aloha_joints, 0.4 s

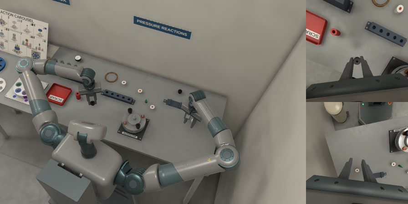R joints 131 53 -119 111 -68 86 62, 538 -323 201, 1 0 -100, 19 98 0, 36. L joints 108 59 -98 134 101 -89 115, 434 275 111, 0 1 -100, 65 -76 -1, 27. Torso joints 586. Base. Camera -333 -439 1623, 52 21 -83, 46 -89 6
[1.884, 1.022, -1.718, 2.338, 1.767, -1.555, 2.014, 0.21, 2.278, 0.926, -2.085, 1.930, -1.178, 1.494, 1.076, 0.28, 0.586, 0.000, 0.000, 0.000]

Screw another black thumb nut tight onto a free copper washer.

[1.893, 0.696, -1.694, 2.273, 1.806, -1.482, 2.561, 0.08, 2.279, 0.927, -2.085, 1.929, -1.175, 1.495, 1.077, 0.28, 0.585, 0.000, 0.000, 0.000]
